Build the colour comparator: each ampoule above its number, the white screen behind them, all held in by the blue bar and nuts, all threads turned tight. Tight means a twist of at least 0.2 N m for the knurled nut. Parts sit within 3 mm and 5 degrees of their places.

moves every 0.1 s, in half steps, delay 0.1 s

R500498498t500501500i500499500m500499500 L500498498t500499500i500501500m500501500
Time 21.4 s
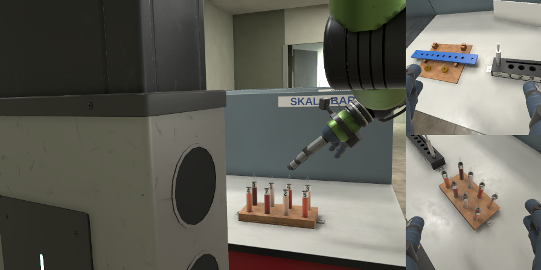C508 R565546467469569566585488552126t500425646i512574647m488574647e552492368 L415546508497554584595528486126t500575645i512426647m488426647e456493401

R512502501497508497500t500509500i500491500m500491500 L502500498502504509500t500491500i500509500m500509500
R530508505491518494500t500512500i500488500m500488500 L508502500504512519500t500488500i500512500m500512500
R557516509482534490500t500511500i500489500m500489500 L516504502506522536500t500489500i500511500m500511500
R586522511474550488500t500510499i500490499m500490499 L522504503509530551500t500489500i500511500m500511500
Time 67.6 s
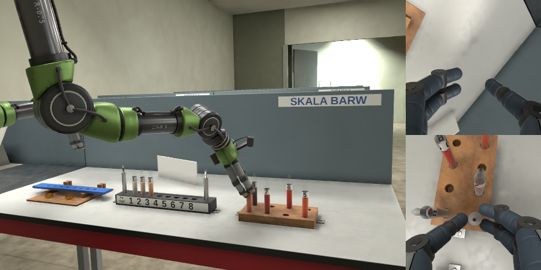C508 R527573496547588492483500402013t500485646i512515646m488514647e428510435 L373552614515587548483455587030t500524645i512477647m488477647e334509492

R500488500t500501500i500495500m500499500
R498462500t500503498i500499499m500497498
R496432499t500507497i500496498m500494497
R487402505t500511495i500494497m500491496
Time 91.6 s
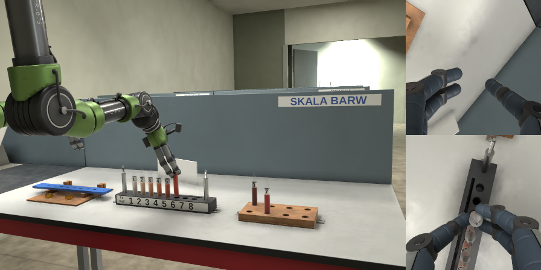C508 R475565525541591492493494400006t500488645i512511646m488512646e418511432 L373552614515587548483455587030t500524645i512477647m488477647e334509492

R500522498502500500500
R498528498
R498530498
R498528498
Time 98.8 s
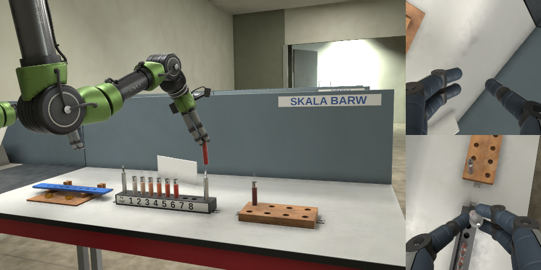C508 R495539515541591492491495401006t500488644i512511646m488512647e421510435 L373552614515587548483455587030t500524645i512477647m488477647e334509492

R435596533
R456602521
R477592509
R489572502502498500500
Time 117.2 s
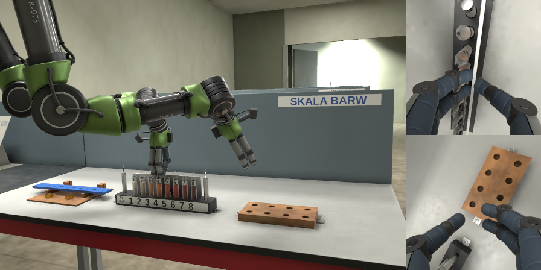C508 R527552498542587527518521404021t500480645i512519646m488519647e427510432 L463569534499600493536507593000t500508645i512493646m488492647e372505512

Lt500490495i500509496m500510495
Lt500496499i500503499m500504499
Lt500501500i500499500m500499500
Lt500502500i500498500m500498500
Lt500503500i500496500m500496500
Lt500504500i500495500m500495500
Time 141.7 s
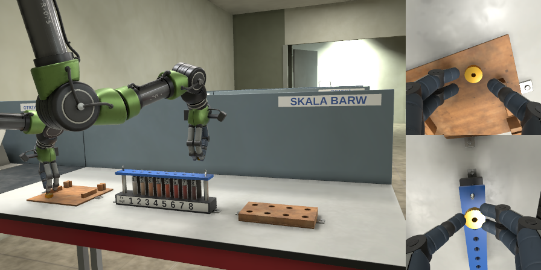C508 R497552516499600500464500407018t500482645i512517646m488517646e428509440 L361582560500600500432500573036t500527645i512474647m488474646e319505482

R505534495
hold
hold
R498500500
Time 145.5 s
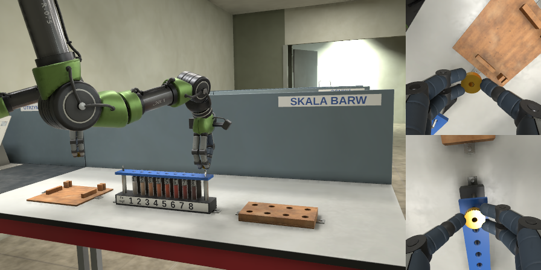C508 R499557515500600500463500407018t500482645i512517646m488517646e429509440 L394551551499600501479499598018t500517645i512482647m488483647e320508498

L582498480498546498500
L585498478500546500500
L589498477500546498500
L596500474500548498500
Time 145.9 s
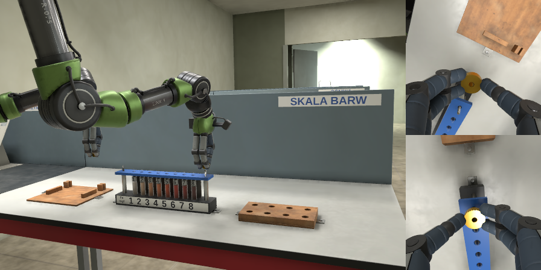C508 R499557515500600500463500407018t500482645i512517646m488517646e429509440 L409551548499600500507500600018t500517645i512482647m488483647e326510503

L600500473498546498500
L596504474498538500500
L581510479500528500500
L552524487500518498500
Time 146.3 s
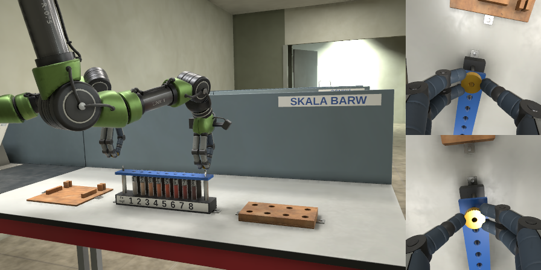C508 R499557515500600500463500407018t500482645i512517646m488517646e429509440 L426551544499600500532500595018t500517645i512482647m488483647e337511507

L522534493500508498500
L505530497
hold
hold
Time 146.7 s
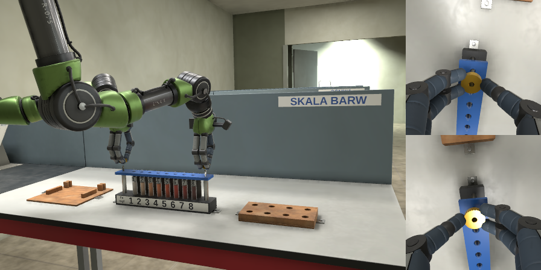C508 R499557515500600500463500407018t500482645i512517646m488517646e429509440 L431557542500600500537500593018t500517645i512482647m488483647e341511508

hold
L498498500
hold
R498500500 L498500500t500491498
R498504502 L498504502
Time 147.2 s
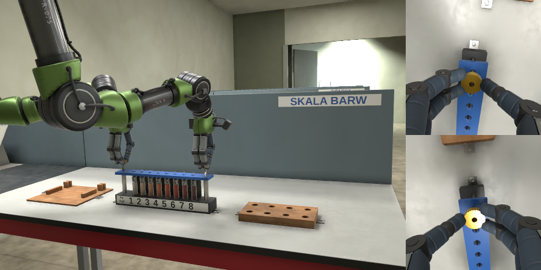C508 R499557515500600500463500407018t500482645i512517646m488517646e429509440 L431557542500600500537500593018t500517645i512482647m488483647e341511508

R498510502 L498510502
R498512500 L498514500
R498514500 L498516500
R498516498 L498518500
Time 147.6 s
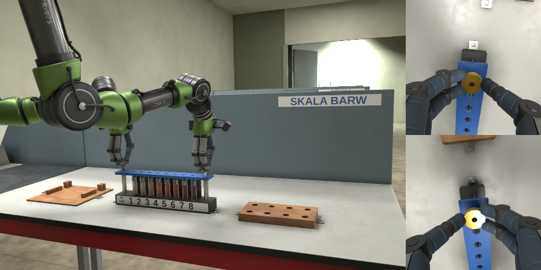C508 R499559515500600500463500407018t500482645i512517646m488517646e429509440 L431559543500600500537500593018t500518646i512483646m488483647e340511508

R498516500 L498516500
R498514500 L498512500
hold
hold
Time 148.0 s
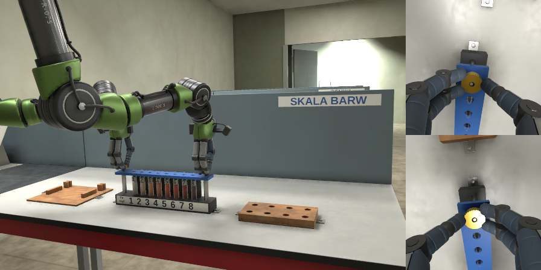C508 R499562515500600500463500407018t500482645i512517646m488517646e429509440 L431561543500600500537500593018t500518646i512483646m488483647e340511508

L498500500
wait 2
R498498498t500505499i500496499m500495499 L497500497t500495498i500504498m500504498
R500498492t500501500i500499500m500499500 L500500492t500499500i500501500m500501500
R512498474t500499500i500502500m500502500 L512500474t500502500i500498500m500498500
R527500461t500498500 L529500461t500502500i500497500m500497500
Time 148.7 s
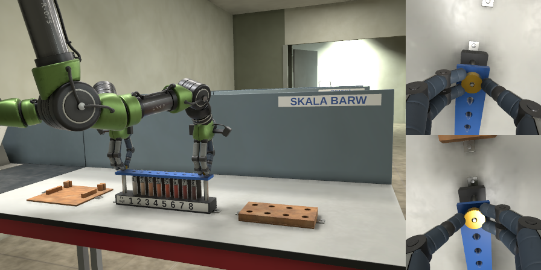C508 R499562515500600500463500407019t500481645i512517646m488517647e429509440 L431562543500600500537500593019t500519646i512483646m488483646e340511508

R536500486t500500499 L536500484t500501499i500497500
R532500523m500501500 L532500522i500499500
R504496548i500502500m500502500 L504498548
R472498551 L472498551
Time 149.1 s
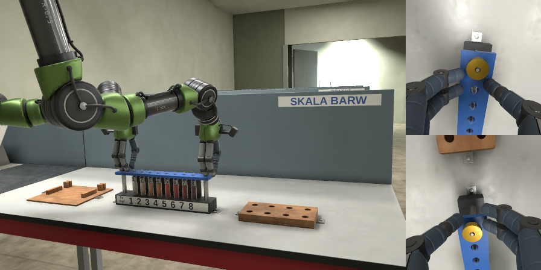C508 R504562513500600500463500407022t500479645i512518646m488519646e431509441 L436562540500600500537500593024t500521645i512480646m488480646e345511509

R442498538 L444500539
R429498525m500489498 L429500525i500513498
R434496493m500485497 L432502493i500517497
R446498465i500491499 L444502465i500512497m500510498
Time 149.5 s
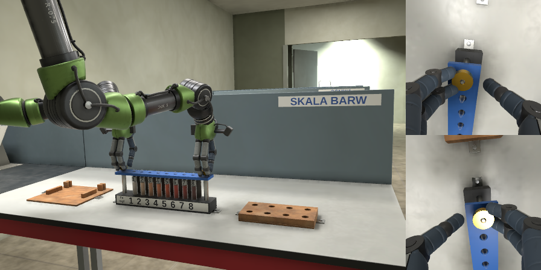C508 R498562518501600499463499407031t500479645i512528648m488526648e430509441 L431562546500600500537500593033t500521645i512473648m488470648e341511508

R487498448i500491498m500498499 L487500448i500502499m500510498
R529498445t500499501i500497500m500502501 L529498445i500498500m500503499
R561498458 L561498458i500496501
R576500474500500500500i500501500 L575498476m500499500
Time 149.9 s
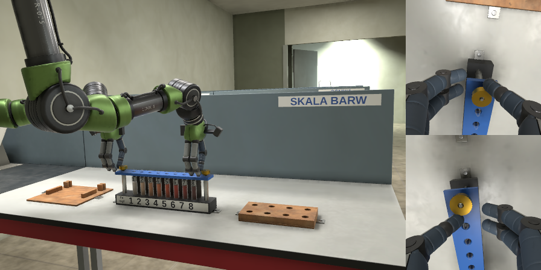C508 R493562513500600500463500407024t500477645i512519646m488518646e425510436 L426562540500600500537500593024t500523646i512482646m488481646e335511507

R571504504t500509498m500501500 L575498505t500492499
R546504533t500512498 L548498533t500488498
R503498552t500505499 L503496552t500495499
R463494553t500501500 L462498551t500499500
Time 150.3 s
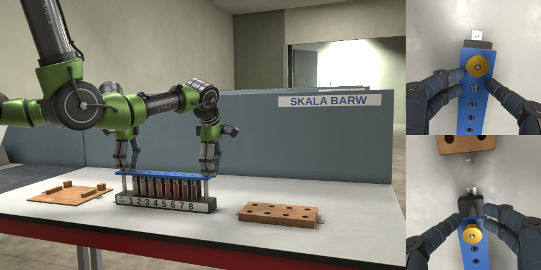C508 R505562513500600500463500407025t500478646i512520646m488520647e432509440 L438562540500600500537500593025t500522646i512480646m488480646e346511509

R436494539t500498500 L436498539t500501500
R424494526m500492498 L423500526i500510498
R436496494t500499500m500487497 L434500493i500515497
R451500464i500491498 L449502464m500510498
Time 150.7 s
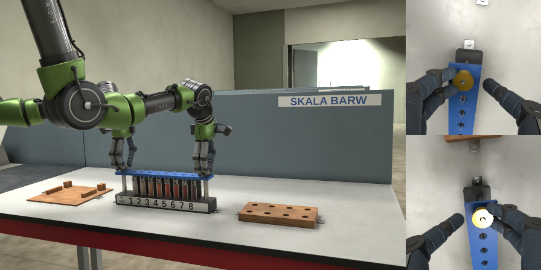C508 R498562518500600500463500407031t500479645i512528648m488525647e430509441 L431561546501600500537500593032t500521645i512474648m488470648e340511508

R491500447i500492498m500498500 L491502447i500502500m500509499
R529500445i500498500m500501501 L531500445i500499501m500503500
R561500458 L561498458i500498501m500501500
R574500473 L573498475m500499500
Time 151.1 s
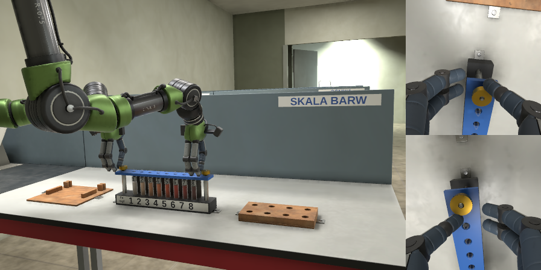C508 R493562513500600500463500407026t500477646i512519646m488519646e425510436 L426562540500600501537500593025t500523646i512481646m488481646e335511507

R571502504t500509498 L573498504t500490498
R544502534t500512498 L545498535t500487498
R503498552t500505499 L503498552t500495499
R464498551t500501500 L464500551t500499500
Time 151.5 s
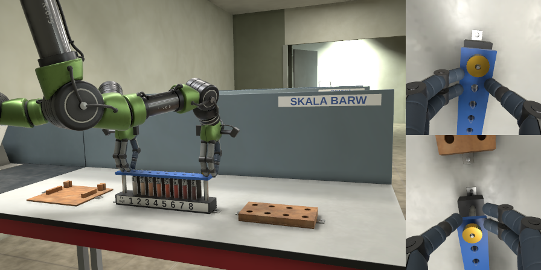C508 R505562514500600500463500407024t500479645i512520647m488520647e433508442 L438562541500600500537500593024t500520645i512480647m488480647e346511509

R438498539t500498500 L438500539t500502500
R426496527m500492498 L424502526i500510498
R436496494m500487497 L434500493i500515497
R449500464i500491498 L446502465m500510498
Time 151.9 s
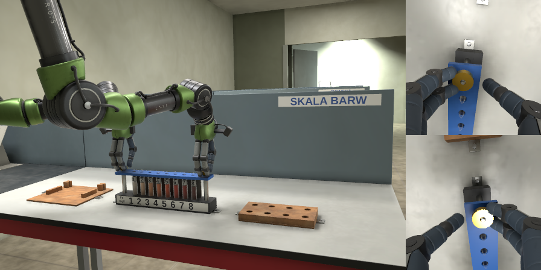C508 R498562518500600500463500407031t500479645i512528648m488525648e430509441 L431562546501600500537500593032t500521645i512474648m488470648e340511508

R489500446i500492498m500498500 L489500446i500502499m500509498
R529500445i500498499m500501500 L529500445i500499500m500503499
R561498458 L561498458m500501500
R575500476t500502500i500501500 L575498476m500499501
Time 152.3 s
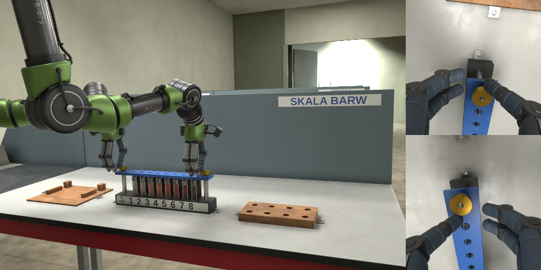C508 R493562513500600500463500407026t500476646i512520646m488519646e425510436 L426562540500600501537500593025t500523646i512481646m488480646e335511507

R571504504t500510498 L573498504t500491498
R545502535t500512498 L545498535t500487498m500499500
R503496552t500504499 L503496552t500495499
R463494553 L464498551t500499500
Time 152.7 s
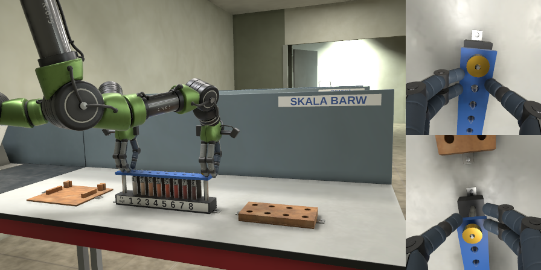C508 R505563513500600500463500407025t500479645i512520646m488520646e432509441 L438562540500600500537500593025t500522645i512480646m488479647e345511509

R436496539t500499500m500499500 L438500539
R424496526m500491499 L423502526i500510498
R436496494m500487498 L433500495i500515497
R451500464t500499500i500491498 L448502466t500501500i500509498m500510498
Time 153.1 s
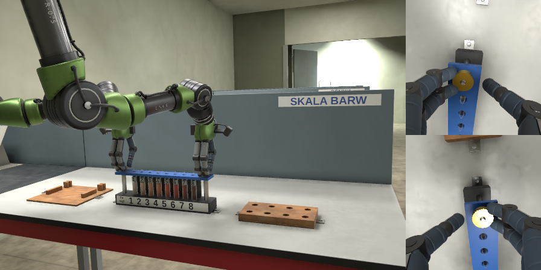C508 R498562518500600500463500407031t500479645i512529648m488525647e430509441 L431562546501600500537500593032t500521645i512474648m488470648e340511508

R491500447i500492499m500498500 L489500446i500502499m500509498
R529500445i500497500m500501500 L529500443i500499500m500503499
R561500458i500499500 L561498458i500498501m500501500
R574500473t500502500i500501500 L575498476i500498501m500499501
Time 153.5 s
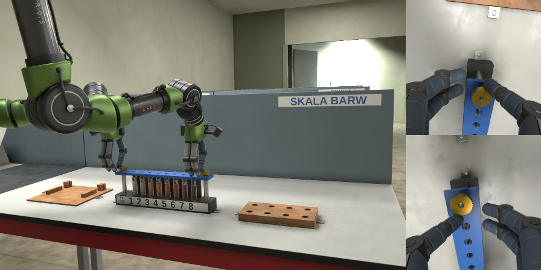C508 R493562513500600500463500407026t500477646i512520646m488519647e425510436 L426562540500600501537500593025t500523645i512481646m488480646e335511507

R569504503t500510498 L573498504t500491499
R544502534t500512498 L546498533t500487498
R503496552t500505499 L503496552t500495499
R466494552t500501500 L464498551t500499500
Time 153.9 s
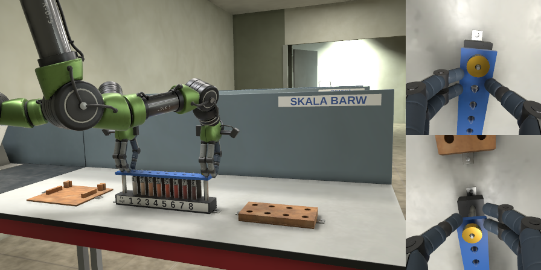C508 R505562514500600500463500407024t500480645i512520646m488520647e433508442 L438562541500600500537500593024t500521645i512480647m488479647e346511509

R438496539t500498500 L438498539
R426496527m500491498 L424502526i500510498
R434496493m500487497 L434500493t500501500i500515497
R449500464i500491498 L449502464m500511498
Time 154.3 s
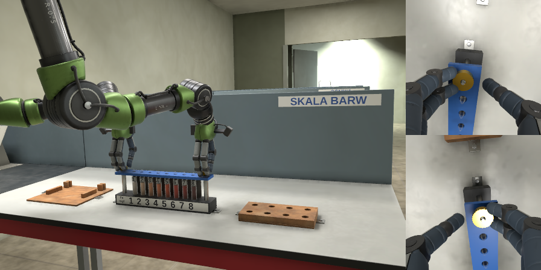C508 R498562518500600500463500407031t500479645i512529648m488525647e430509441 L431562546501600500537500593032t500521646i512474648m488470649e340511508

R491500447i500492498m500499500 L489500446i500502500m500509498
R531500445i500497500 L529500445i500499500m500503499
R561498458i500499500 L560498460m500500499
R574500473t500502500i500501500 L575498476m500499500
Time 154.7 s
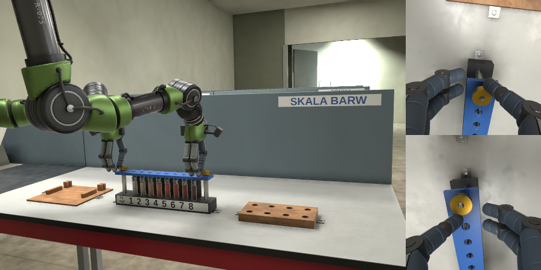C508 R494562513500600501463501407029t500473646i512520646m488520646e426510437 L426562540499600501537499593028t500526646i512481646m488481647e337511507

R569506503t500509499i500501500 L575498505t500491498i500499500
R544508534t500511498m500501500 L546498533t500487497
R505498552t500504499 L503496552t500495499
R463494553t500501500 L464498551t500499500
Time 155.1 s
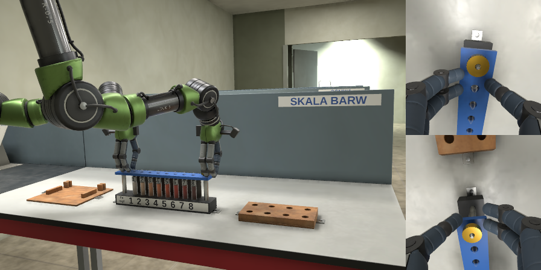C508 R505563514500600500463500407024t500480645i512520646m488520646e433508442 L438562541500600500537500593024t500521645i512480646m488480647e346511509

R438494539t500498500 L438498539t500502501
R424496526m500491498 L424502526i500510498
R434496493t500499500m500486497 L434500493i500515497
R449498464i500491498 L448502466i500510498m500510498
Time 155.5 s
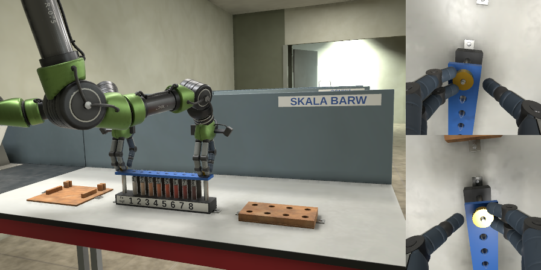C508 R498562518500600500463500407031t500479645i512529648m488526647e430509441 L431562546501600500537500593032t500521646i512474648m488470648e340511508

R491500447i500492498m500498500 L489500446i500502500m500509498
R528500449i500497500m500501501 L526500448i500499501m500503500
R541500481i500499500m500502501 L541498481m500501500
R539500511i500501500 L538498513i500498500m500499500
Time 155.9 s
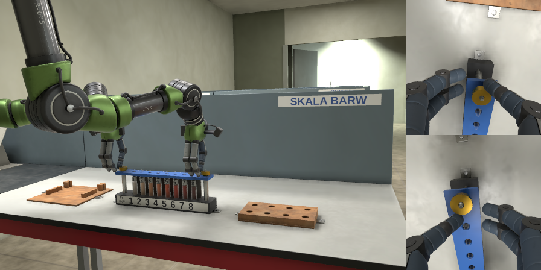C508 R493562513500600500463500407025t500477645i512520646m488519646e425510436 L426562540500600500537500593025t500523646i512481646m488481646e335511507

R527504516t500506499i500501500 L531498519t500493498i500499500
Lt500493498
Rt500504499 Lt500497499
Rt500503500
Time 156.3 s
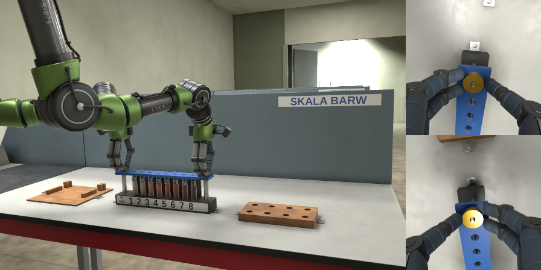C508 R499562515500600500463500407025t500478645i512520646m488520647e429509439 L432562542500600500537500593025t500521645i512480647m488480646e340511508

R494496501 Lt500501500
hold
hold
L498500500
